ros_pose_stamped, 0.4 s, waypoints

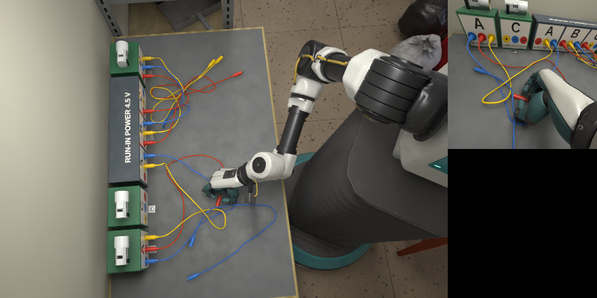R 251 -415 10, 47 6 -88, 12 -99 0, 9, tips 17 30 107, 18 64 108, 6 44 74, -10 40 66, -22 39 60. Base. Camera 387 -335 1094, -26 -12 -96, -42 91 0
pose: {position: {x: 0.2507, y: -0.4153, z: 0.0104}, orientation: {x: -0.968, y: -0.060, z: -0.243, w: 0.016}}
gripper: {position: 0.0086}
thumb: {thumb_x: 0.0172, thumb_y: 0.0302, thumb_z: 0.1066}
index: {index_x: 0.0176, index_y: 0.0641, index_z: 0.1076}
middle: {middle_x: 0.0064, middle_y: 0.0436, middle_z: 0.0743}
ring: {ring_x: -0.0102, ring_y: 0.0401, ring_z: 0.0662}
little: {little_x: -0.0217, little_y: 0.0389, little_z: 0.0595}
base: {forward: 0.0000, left: 0.0000, turn_left: 0.000}

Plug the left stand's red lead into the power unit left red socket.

pose: {position: {x: 0.2542, y: -0.4151, z: -0.0056}, orientation: {x: -0.968, y: -0.055, z: -0.243, w: 0.015}}
gripper: {position: 0.0085}
thumb: {thumb_x: 0.0172, thumb_y: 0.0304, thumb_z: 0.1066}
index: {index_x: 0.0174, index_y: 0.0638, index_z: 0.1075}
middle: {middle_x: 0.0063, middle_y: 0.0437, middle_z: 0.0741}
ring: {ring_x: -0.0102, ring_y: 0.0400, ring_z: 0.0658}
little: {little_x: -0.0214, little_y: 0.0388, little_z: 0.0595}
base: {forward: 0.0002, left: -0.0002, turn_left: 0.000}
